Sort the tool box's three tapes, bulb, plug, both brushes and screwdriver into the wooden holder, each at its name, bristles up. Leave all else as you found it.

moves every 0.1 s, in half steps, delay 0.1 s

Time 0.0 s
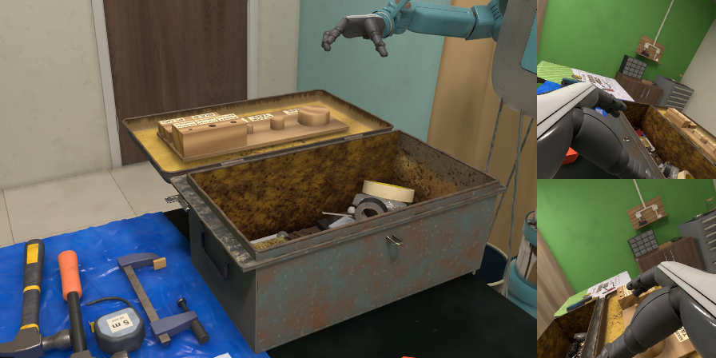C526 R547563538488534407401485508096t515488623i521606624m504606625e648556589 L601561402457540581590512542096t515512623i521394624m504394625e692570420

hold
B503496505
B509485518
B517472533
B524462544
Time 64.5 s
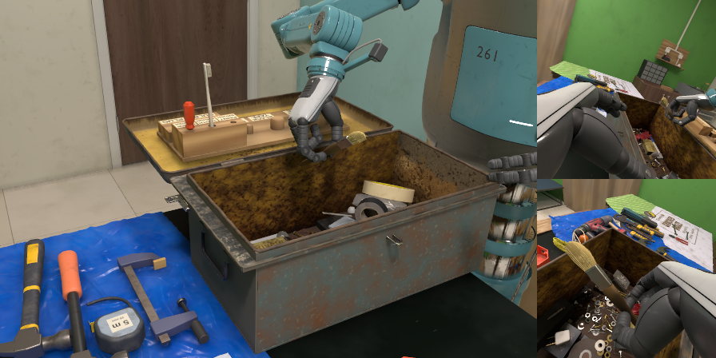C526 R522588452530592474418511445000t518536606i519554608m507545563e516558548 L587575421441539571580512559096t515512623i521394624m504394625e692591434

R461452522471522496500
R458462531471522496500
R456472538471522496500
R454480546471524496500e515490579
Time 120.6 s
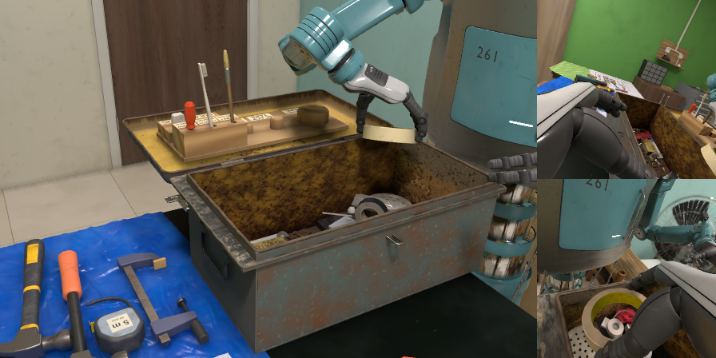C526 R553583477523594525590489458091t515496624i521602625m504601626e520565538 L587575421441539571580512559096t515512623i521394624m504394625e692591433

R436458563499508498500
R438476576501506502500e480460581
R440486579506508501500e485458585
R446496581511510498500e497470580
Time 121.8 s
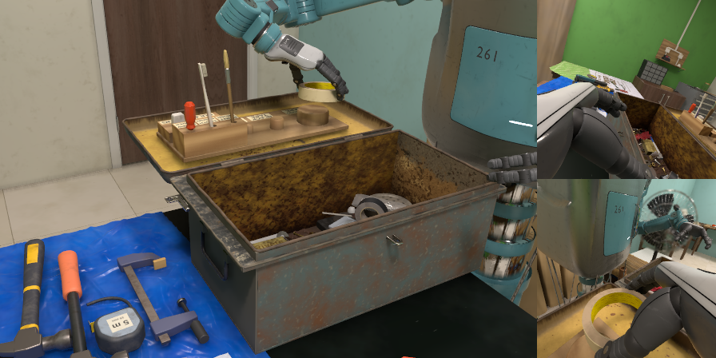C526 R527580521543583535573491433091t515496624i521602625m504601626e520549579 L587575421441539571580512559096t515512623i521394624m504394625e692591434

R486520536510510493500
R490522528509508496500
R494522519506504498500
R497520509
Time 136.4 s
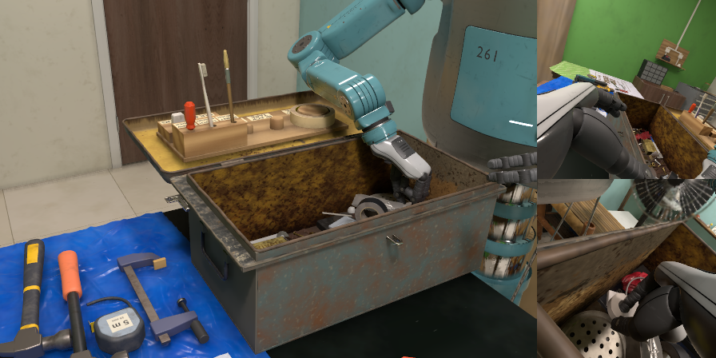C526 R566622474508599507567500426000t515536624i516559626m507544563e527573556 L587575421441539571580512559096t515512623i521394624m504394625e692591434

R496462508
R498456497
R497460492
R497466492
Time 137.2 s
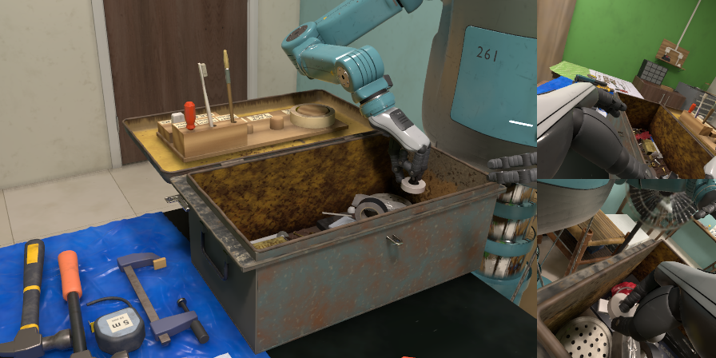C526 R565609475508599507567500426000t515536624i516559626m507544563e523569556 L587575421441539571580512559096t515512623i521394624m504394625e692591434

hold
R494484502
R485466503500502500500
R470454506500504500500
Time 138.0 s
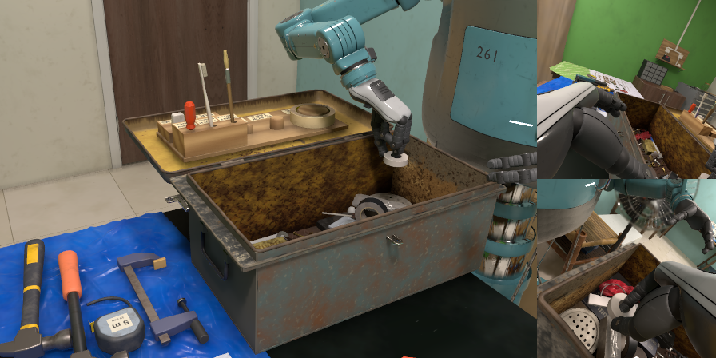C526 R554595478509599506564499423000t515536624i516559626m507544563e519562560 L587575421441539571580512559096t515512623i521394624m504394625e692591434

R411452537504502492500
R408466546506500491500
R408480553504500492500
R414488561504504495500e503466547
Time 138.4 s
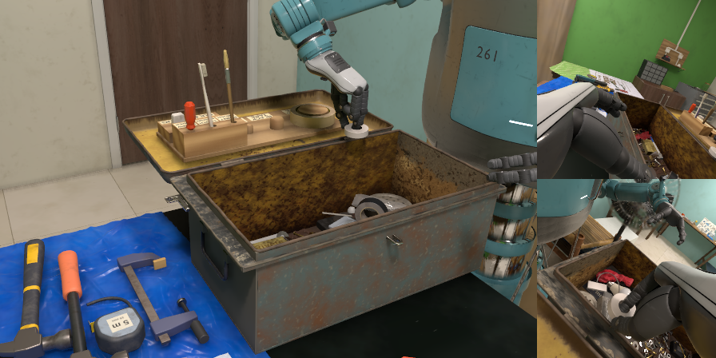C526 R535586487515599509563497422001t516536624i516559626m507545562e517553568 L587575421441539571580512559096t515512623i521394624m504394625e692591434

R421494566503510498500e508464558
R433496568500516500500
R441498567499518503500
R448498565498520504500
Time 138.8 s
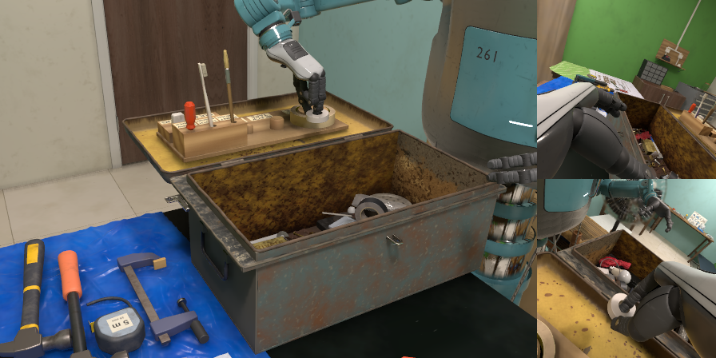C526 R520584501517598507556497417001t516536624i516559626m507545562e519546580 L587575421441539571580512559096t515512623i521394624m504394625e692591433

R454500560498518504500
R458502555499518503500
R462502550499516503500
R467504547499514506500
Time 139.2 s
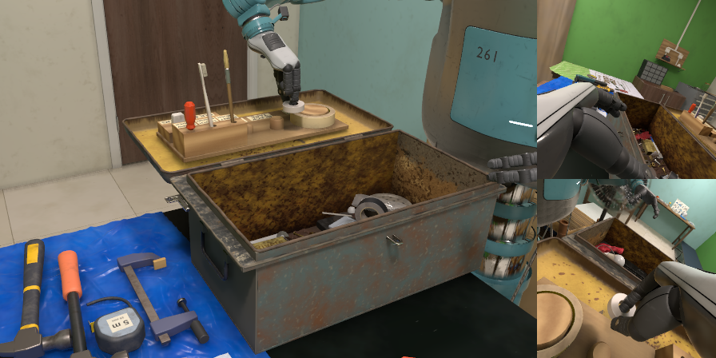C526 R510584514516599504544497410001t516536624i516559626m507545562e524538592 L587575421441539571580512559096t515512623i521394624m504394625e692591433

R472506541499514506500
R477512530499510503500
R483518521500506500500
R491520511500504500500
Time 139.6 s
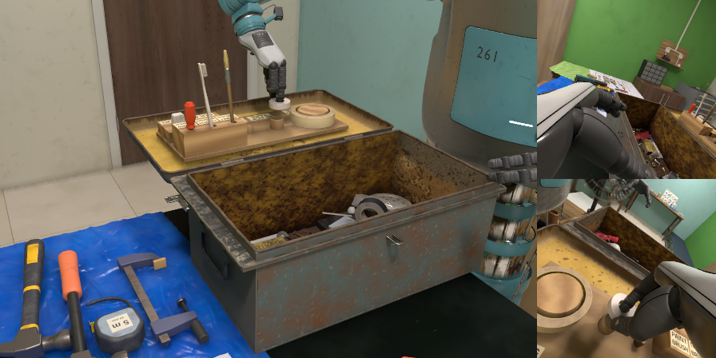C526 R504586522513599502536497407001t516536624i516559626m507545562e528532598 L587575421441539571580512559096t515512623i521394624m504394625e692591433

R498518504
R501512502
R500506500
hold
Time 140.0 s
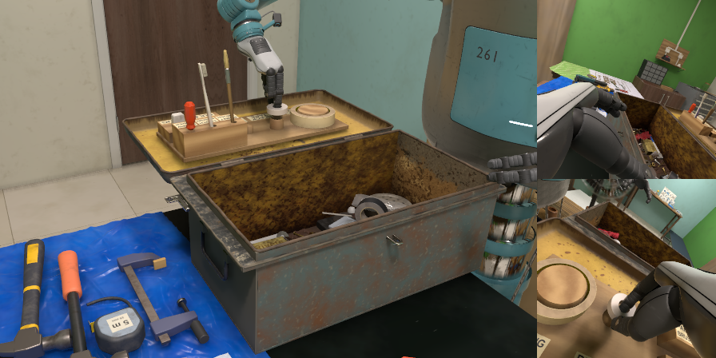C526 R504590523513599502535497406001t516536624i516559626m507545562e529532598 L587575421441539571580512559096t515512623i521394624m504394625e692591433

hold
hold
R502504499498500501500
R503508501498500504500
R501508502
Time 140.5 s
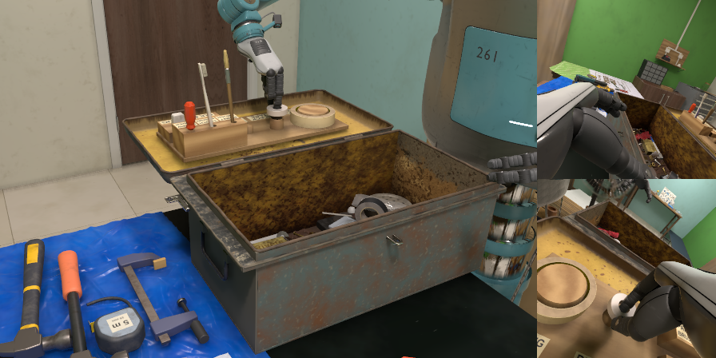C526 R504590523513599501535496406001t516536624i516559626m507545562e529532598 L587575421441540571580512559096t515512623i521394624m504394625e692591433

R500506500499500503500
R500506500
R500506500498500501500
R500504500498500501500
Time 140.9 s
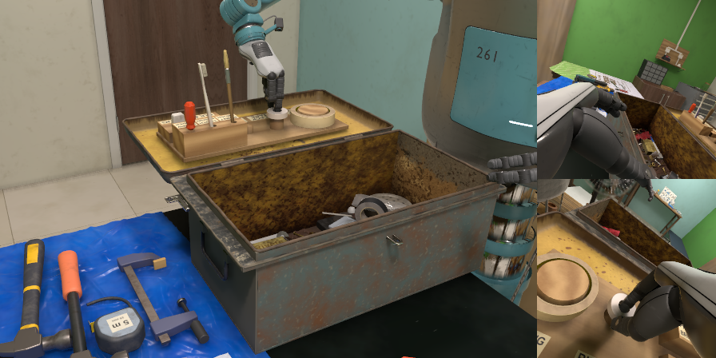C526 R504592523511599501535497406001t516536624i516559626m507545562e529531599 L587575421441540571580512559096t515512623i521394624m504394625e692591433

hold
hold
Rt502507498i501492497
Rt500502499i500497499
Rt500499500i500501500
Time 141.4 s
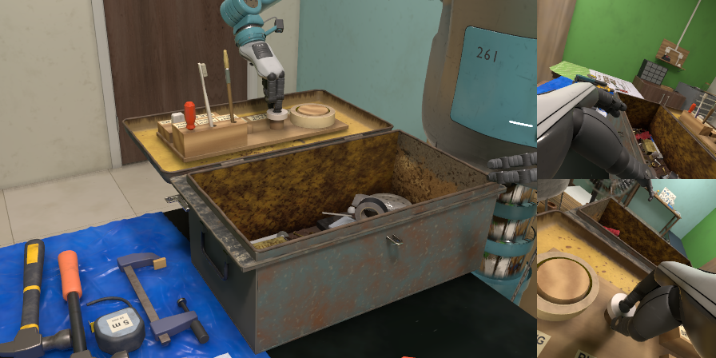C526 R504592523510599500535496406001t516536624i516558626m507545562e529531599 L587575421441540571580512559096t515512623i521394624m504394625e692591433

Rt500499500i500501500
Rt500499500i500502500
Rt500498500i500502500
Rt500496500i500504500
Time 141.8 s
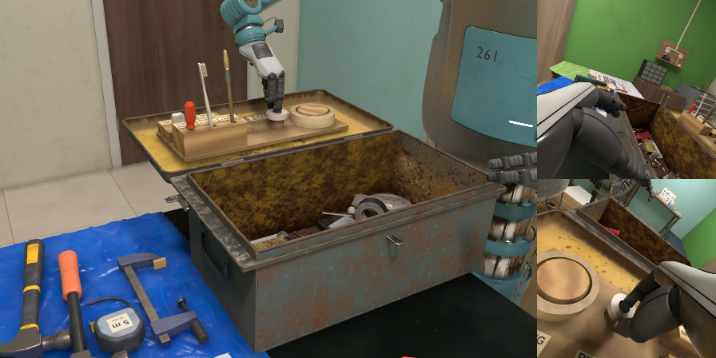C526 R504592523510599500535496406004t516534625i516560626m507545562e529531599 L587575421441540571580512559096t515512623i521394624m504394625e692591433

Rm500500501
Ri499502500m500499505
Ri499500500m500499506
hold
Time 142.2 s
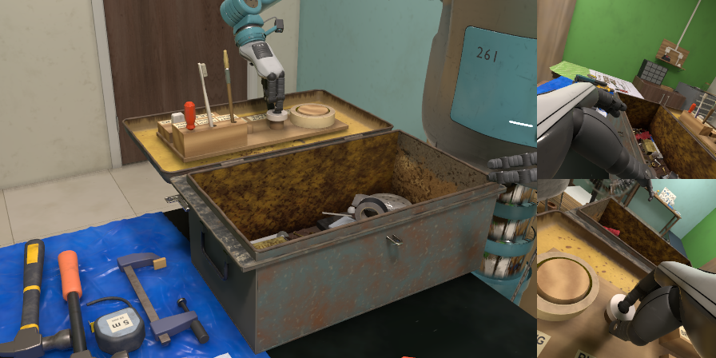C526 R504592523510599500535496406009t516530625i516564626m507545564e529531599 L587575421441540571580512559096t515512623i521394624m504394625e692591433

hold
R499498503m500500502
R499494503m500500502
R500488500m500500502
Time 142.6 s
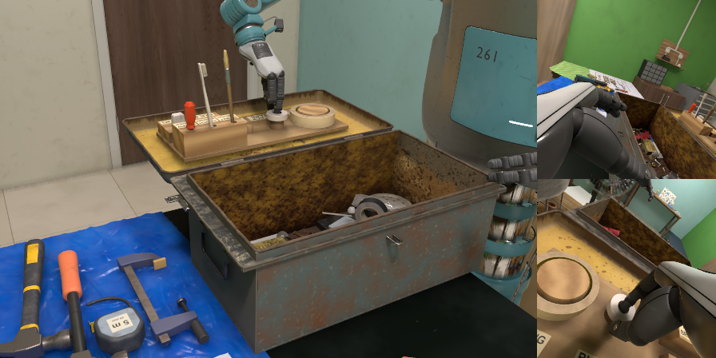C526 R504592523510599500535496406009t516530624i515564626m507544569e529531599 L587575421441539571580512559096t515512623i521394624m504394625e692591433

R502482499m500500502
R500478500m500500502
R500484500m500500502
Rm500500502
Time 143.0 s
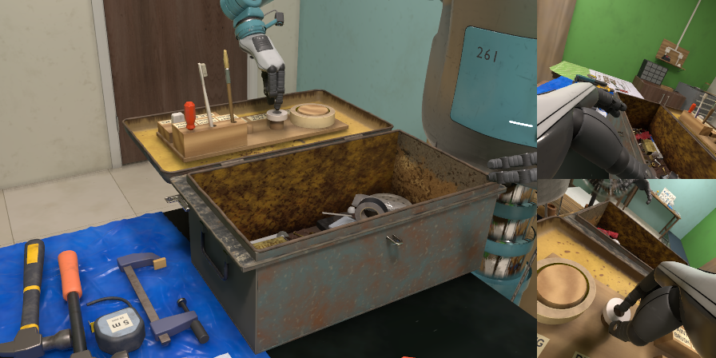C526 R504588523510599500535496406009t516530624i515564626m507544571e530530600 L587575421441539571580512559096t515512623i521394624m504394625e692591433

Rm499500502
hold
R500500500501500502500t500498500i500502500m500500501
R502500499497498509500t500492500i500507500m500500501
R505496497492496517500t500487500i500513500
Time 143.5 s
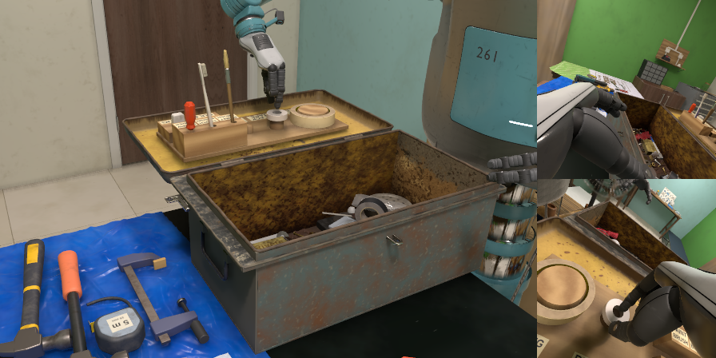C526 R504588523509600500535497406010t515529625i515565626m506544574e530530600 L587575421441540571580512559096t515512623i521394624m504394625e692591433

R508496494490494524500t500485500i500514500
R510498493488494528500
R510500493487494531500
R510502493485494532500t500498500
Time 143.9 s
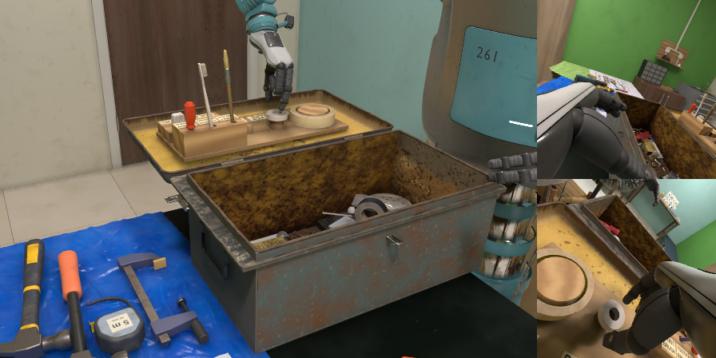C526 R505587521491599492540497408033t515514625i515579626m506544574e533523603 L587575421441539571580512559096t515512623i521394624m504394625e692591433

R510502493487492531500
R508502494489494527500
R507502495490496521500
R505502497492496517500
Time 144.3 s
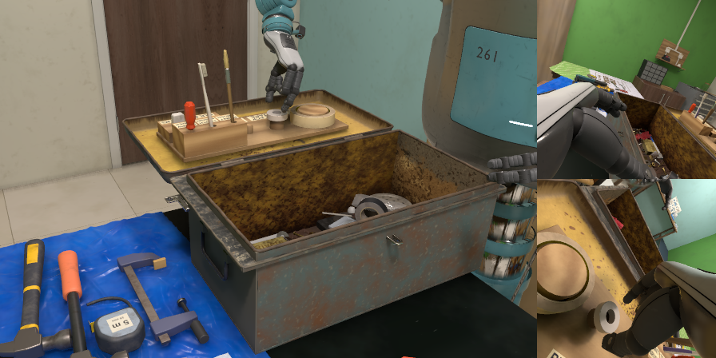C526 R506587520470594483544498410034t515513625i515580626m506544574e537515606 L587575421441539571580512559096t515512623i521394624m504394625e692591433

hold
R502500499498498504500
hold
R500500500500500500500
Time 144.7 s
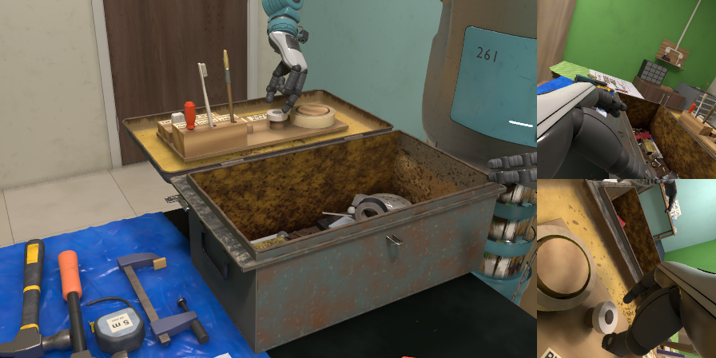C526 R506587519464591480546498411034t515513625i515580626m506544574e539513607 L587575421441539571580512559096t515512623i521394624m504394625e692591433

hold
hold
R501510502502500499500
R504518502
R503520501
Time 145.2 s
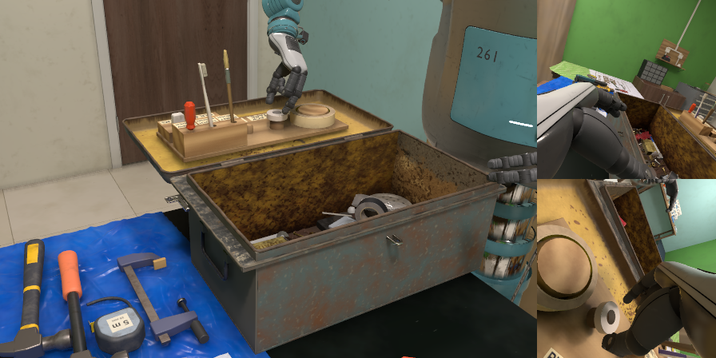C526 R506589519465592481546499411034t515513625i515580626m506544574e538514606 L587575421441539571580512559096t515512623i521394624m504394625e692591433

R500516500
R497514499
R497510499
R500506500
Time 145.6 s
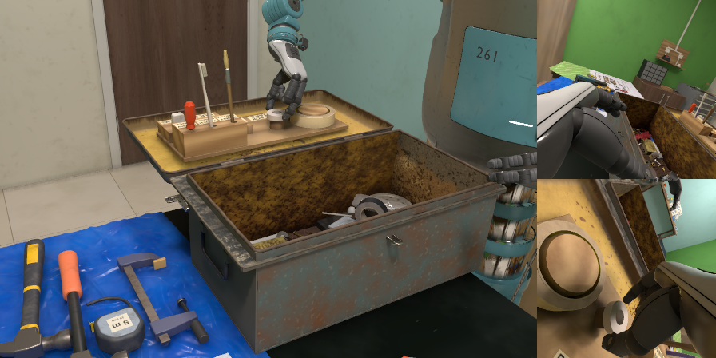C526 R506592519465592481546499411034t515513625i515580626m506544574e537515606 L587575421441540571580512559096t515512623i521394624m504394625e692591433

hold
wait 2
Rt500506500i500495500
hold
Ri500495500
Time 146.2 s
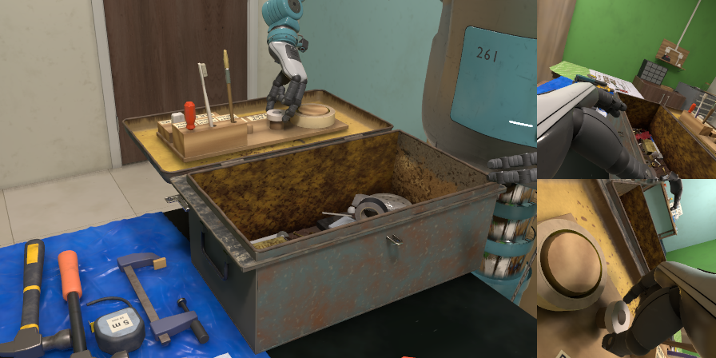C526 R506593519465592481546499411032t515514625i515579626m506544574e537516606 L587575421441540571580512559096t515512623i521394624m504394625e692591433

Rt500504500i500494500
Rt500504500i500494500
Rt500502499i500497499
Rt500506499i500494499m500500498
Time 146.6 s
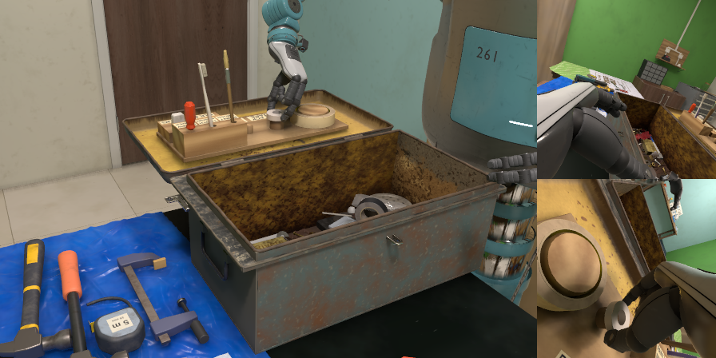C526 R506593519465592481546499411026t515518625i515574626m506543574e537516606 L587575421441540571580512559096t515512623i521394624m504394625e692591433

Rt501511498i501490498m500500497
Rm500500497
Rt501512498i501489498m500500497
Rm500500497
Rm500500497
